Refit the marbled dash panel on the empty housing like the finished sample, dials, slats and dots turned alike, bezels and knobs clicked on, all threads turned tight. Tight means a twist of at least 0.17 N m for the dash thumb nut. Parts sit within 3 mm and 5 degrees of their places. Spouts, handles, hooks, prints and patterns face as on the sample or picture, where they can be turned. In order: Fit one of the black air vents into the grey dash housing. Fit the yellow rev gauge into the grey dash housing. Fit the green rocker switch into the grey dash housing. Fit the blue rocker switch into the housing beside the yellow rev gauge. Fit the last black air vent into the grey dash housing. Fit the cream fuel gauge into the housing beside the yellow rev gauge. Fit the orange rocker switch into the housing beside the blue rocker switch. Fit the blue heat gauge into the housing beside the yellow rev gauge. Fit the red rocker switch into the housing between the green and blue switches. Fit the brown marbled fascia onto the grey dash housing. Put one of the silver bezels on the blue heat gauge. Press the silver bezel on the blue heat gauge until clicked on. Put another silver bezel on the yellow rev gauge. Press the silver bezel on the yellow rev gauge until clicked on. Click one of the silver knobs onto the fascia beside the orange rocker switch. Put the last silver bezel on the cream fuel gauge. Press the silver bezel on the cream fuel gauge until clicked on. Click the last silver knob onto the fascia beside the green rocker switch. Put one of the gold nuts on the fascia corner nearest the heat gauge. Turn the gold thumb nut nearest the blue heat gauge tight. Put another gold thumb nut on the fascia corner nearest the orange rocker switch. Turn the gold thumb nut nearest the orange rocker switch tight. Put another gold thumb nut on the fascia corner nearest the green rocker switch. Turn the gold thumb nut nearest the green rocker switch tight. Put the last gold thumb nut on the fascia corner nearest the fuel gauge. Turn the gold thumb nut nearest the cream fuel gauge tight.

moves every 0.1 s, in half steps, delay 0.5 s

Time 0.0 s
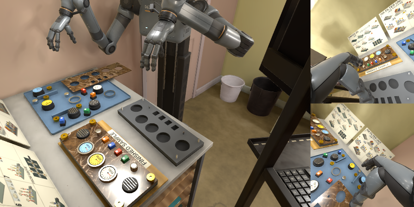C536 R388596503500600500449500414096t517487622i529606624m506607625r482607621e426621566 L501580428500600500552500586096t517513622i529394623m506393625r482393621e591577463

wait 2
L502506502502502498500
L505514507504508499500
L510524510505512497500e506522510
L513532513507516495500e507532514
L516542518511520496500e510538519
L522548521513524497500e517544526
L529554525513528497500e520546531
L535556528513532497500e524548538
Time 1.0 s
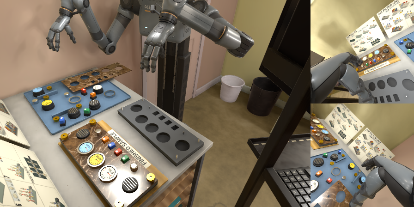C536 R388596503500600500449500414096t517487622i529606624m506607625r482607621e426621566 L501582429501600502555497584096t517513622i529394623m506393625r482393621e592578464

L540562531513534499500e526552547
L548562533514534503500e528556557
L553564536513534505500e533552565
L561562538511534507500e537546574
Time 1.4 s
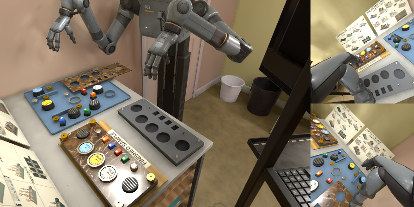C536 R388596503500600500449500414096t517487622i529606624m506607625r482607621e426621566 L506592433505599510567490573096t517513622i529394623m506393625r482393621e594586468

L567560539508532508500e537542582
L573558541506530510500e537536590
L578556544502528511500e540528597
L582552545500526510500e539518601
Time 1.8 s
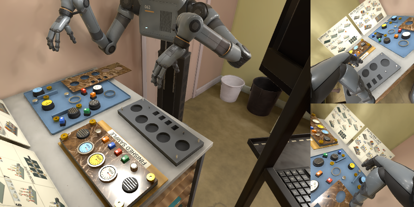C536 R388596503500600500449500414096t517487622i529606624m506607625r482607621e426621566 L515605440507598518584485553096t517513622i529394623m506393625r482393621e600597478

L586546546498524510500e537508602
L588540546495520511500e534498606
L588536548494518509500e530490605
L586530548490516506500e525480600
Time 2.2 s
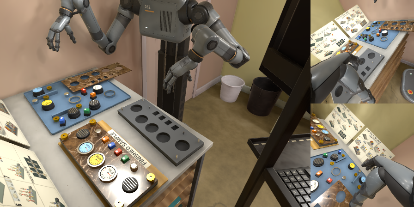C536 R388596503500600500449500414096t517487622i529606624m506607625r482607621e426621566 L530618449504598521594489531096t517513622i529394623m506393625r482393621e608607496

L584522547489514504500e521472597
L580516546489512502500e519466590
L574510545490510500500e513464581
L567506541490508498500e509464572
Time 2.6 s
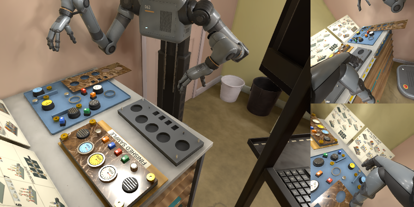C536 R388596503500600500449500414096t517487622i529606624m506607625r482607621e426621566 L548627459498598518599499516096t517513622i529394623m506393625r482393621e616609519

L558504535490508498500e507464561
L548500531493508496500e505466550
L541498528495506497500e501470541
L532498521495504497500e501474533
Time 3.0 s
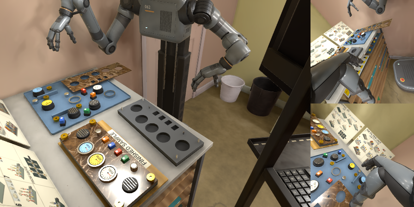C536 R388596503500600500449500414096t517487622i529606624m506607625r482607621e426621566 L566632469497599509600503506096t517513622i529394623m506393625r482393621e621604541

L521498515497502497500e501482523
L511498507498502498500e502490511
L504500501
hold
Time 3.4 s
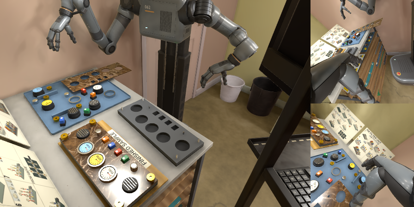C536 R388596503500600500449500414096t517487622i529606624m506607625r482607621e426621566 L578632476499600502600501500096t517513622i529394623m506393625r482393621e622596555

L500500500
hold
R502500500
R513512497502492500500
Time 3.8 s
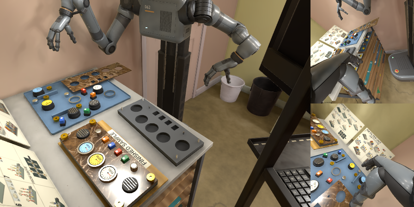C536 R388596503500600500449500414096t517487622i529606624m506607625r482607621e426621566 L582632479500600500600500498096t517513622i529394623m506393625r482393621e622592561

R543538489508476502500
R586572482513456505500e545534528
R629596482514436503500e570544542
R665604487510420500500e587546552
R682594500503416497500e596542558
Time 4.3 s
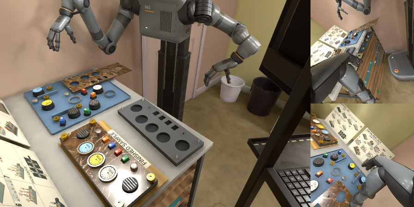C536 R389596503500600500449500414096t517487622i529606623m506607625r482607621e426621566 L582632479500600500600500498096t517513622i529394623m506393625r482393621e622592560

R680572509496422491500e596532556
R657544514490434488500e584520547
R616524513490452490500e564510535
R564510508493474492500e537504518
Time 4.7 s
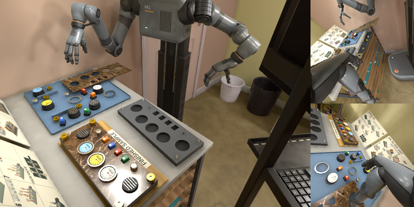C536 R410613500496600508485507401096t517487622i529606623m506607625r482607621e435627572 L582632478500600500600500498096t517513622i529394623m506393625r482393621e622592560

R522502503e515502505
hold
R498500500
R500500500500500500500
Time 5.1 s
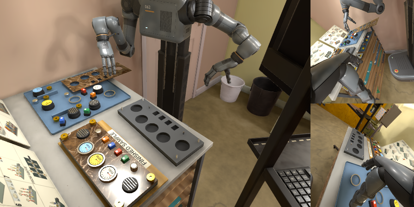C536 R446626502498600502538503407096t517487622i529606623m506607625r482607621e455634584 L583632479500600500600500498096t517513622i529394623m506393625r482393621e622592560

R500500500 B500500501
B500500505
B500500513
B500500522
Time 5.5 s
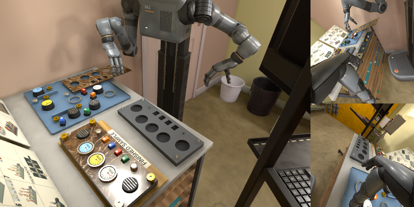C536 R451627502500600500544500410096t517487622i529606623m506607625r482607621e460635587 L582632478500600500600500498096t517513622i529394623m506393625r482393621e622592560

L502500500 B500500530
R502500498 B500500537
B500500544
B500500550
L500500502 B500500556
